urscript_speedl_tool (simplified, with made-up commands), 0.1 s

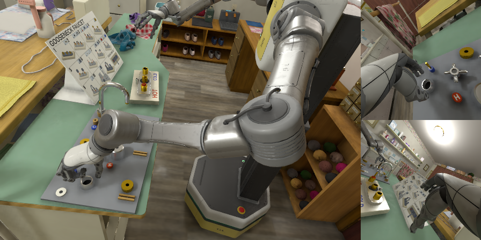R -132 448 1216, -40 79 -47, -52 -62 -59, 104, tips 9 -10 133, 25 112 135, 6 113 135, -11 113 131. L -212 581 382, 0 100 0, 98 0 18, 53, tips 13 -16 134, 26 -85 136, 7 -85 135, -11 -44 71. Base. Camera 1479, 8 66 75, 99 -12 0

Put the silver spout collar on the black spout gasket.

right: speedl(in_tool([0.000, 0.000, 0.000, 0.00, 0.00, 0.00]), a=5)
right: rq_move(0)
right: set_thumb([0.000, 0.000, 0.000])
right: set_index([0.000, 0.000, 0.000])
right: set_middle([0.000, 0.000, 0.000])
right: set_ring([0.000, 0.000, 0.000])
left: speedl(in_tool([-0.004, -0.007, 0.085, 0.00, 0.00, 0.00]), a=5)
left: rq_move(123)
left: set_thumb([0.000, 0.000, 0.000])
left: set_index([0.000, 0.000, 0.000])
left: set_middle([0.000, 0.000, 0.000])
left: set_ring([0.000, 0.000, 0.000])
set_base([0.000, 0.000, 0.00])
